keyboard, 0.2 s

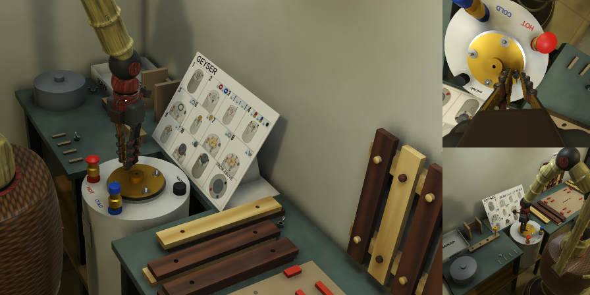R -193 909 1354, 0 100 0, -86 0 50, 20. Base. Camera 986, 4 54 84, 100 -7 0

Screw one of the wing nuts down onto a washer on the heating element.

> a1 r9 w1 q24 z14
